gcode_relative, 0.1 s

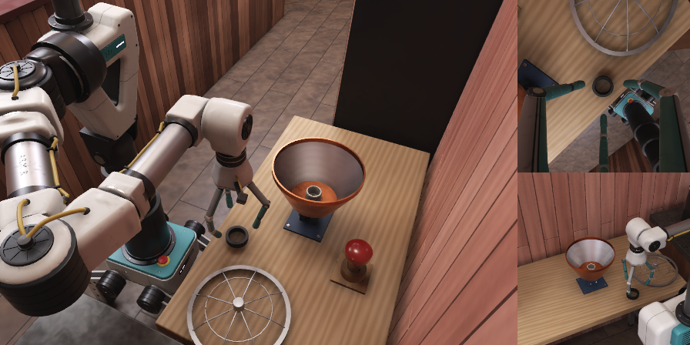R 421 -124 73, 0 0 -100, -99 -13 0, 87, tips 0 -48 200, 44 25 199, -44 25 200. Camera 665 -624 793, -25 66 -71, 94 35 0

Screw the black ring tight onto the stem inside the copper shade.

G91 G1 X0.1 Y0.1 Z-0.4 A0.0 B0.0 C0.0 S76.9
M100 (thumb) 0.0 4.0 0.0
M100 (index) -1.9 -0.9 0.0
M100 (middle) 1.9 -1.0 0.0
